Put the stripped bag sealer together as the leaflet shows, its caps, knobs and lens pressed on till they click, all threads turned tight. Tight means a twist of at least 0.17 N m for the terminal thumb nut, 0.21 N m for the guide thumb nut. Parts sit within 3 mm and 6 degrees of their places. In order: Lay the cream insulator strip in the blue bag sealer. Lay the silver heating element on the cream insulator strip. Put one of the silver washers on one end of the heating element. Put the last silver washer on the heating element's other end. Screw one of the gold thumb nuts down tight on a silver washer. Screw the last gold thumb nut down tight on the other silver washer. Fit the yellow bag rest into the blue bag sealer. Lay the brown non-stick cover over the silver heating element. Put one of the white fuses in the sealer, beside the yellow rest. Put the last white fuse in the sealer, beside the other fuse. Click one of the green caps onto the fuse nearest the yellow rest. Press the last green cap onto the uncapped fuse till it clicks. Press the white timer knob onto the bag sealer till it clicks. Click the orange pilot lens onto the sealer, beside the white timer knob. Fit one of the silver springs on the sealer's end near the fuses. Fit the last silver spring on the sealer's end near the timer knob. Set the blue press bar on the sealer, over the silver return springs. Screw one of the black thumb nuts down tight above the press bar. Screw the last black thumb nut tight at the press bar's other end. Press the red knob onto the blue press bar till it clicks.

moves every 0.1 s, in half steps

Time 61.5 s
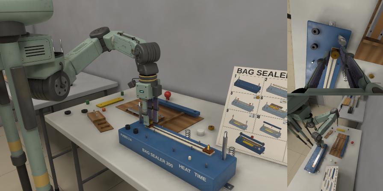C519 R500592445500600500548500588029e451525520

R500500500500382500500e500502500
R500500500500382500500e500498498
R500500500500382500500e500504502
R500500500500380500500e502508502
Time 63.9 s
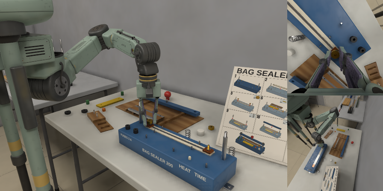C519 R500592445500600500400500508022e450522519

R498498500500614500500e512542509
R498498500500618500500
R498498500500618500500
R498498500500620500500e511542507
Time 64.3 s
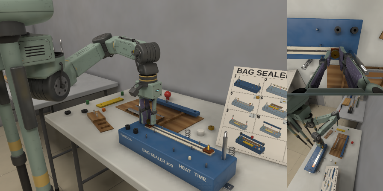C519 R501592445500600500439500579022e453532521

R498498500500618500500
R498498500500616500500
R498498502500616500500e510538502
R498498502500618500500
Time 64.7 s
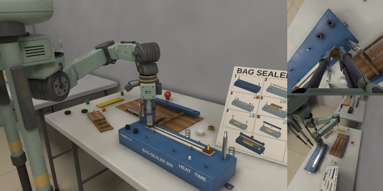C519 R501592444500600500518500598022e455540522

R498498502500618500500e508532500
R498498502500616500500
R500498502502618500500e500500502
R500498502502616500500e498490502
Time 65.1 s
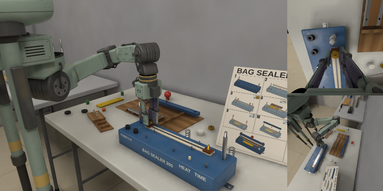C519 R500592444500600500585500553022e456545522

R499498504502616500500e500504502
R499498504500618500500e498492498
R500498502500616500500e498486498
R500498502502616500500
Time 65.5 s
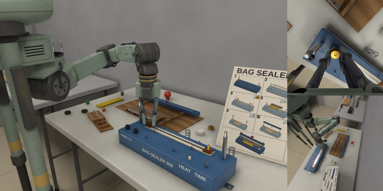C519 R500592444500600500596500473022e456544522

R502498502502616500500e502500500
R502498502500616500500e498490500
R502498502500616498500
R502498502500616498500e500504500
